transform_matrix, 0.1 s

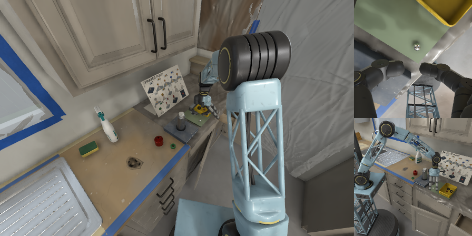R 728 167 1007, -1 0 -100, 4 -100 -1, 24, tips 0 -26 157, 30 123 158, 0 21 159, -30 125 157. Base. Head 10 44. Camera 21 217 1640, 71 12 -70, 17 -99 0
matrix: 0.999 0.041 -0.012 0.728 0.041 -0.999 0.005 0.167 -0.011 -0.005 -1.000 1.007; gripper: 0.024; thumb: 0.000 -0.026 0.157; index: 0.030 0.123 0.158; middle: 0.000 0.021 0.159; ring: -0.030 0.125 0.157
base: 0.000 0.000 0.000
head: 0.167 0.771

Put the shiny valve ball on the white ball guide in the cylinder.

matrix: 0.996 0.094 -0.004 0.736 0.094 -0.996 0.007 0.157 -0.004 -0.007 -1.000 0.978; gripper: 0.011; thumb: 0.000 -0.020 0.155; index: 0.030 0.121 0.161; middle: 0.000 0.010 0.154; ring: -0.030 0.121 0.160
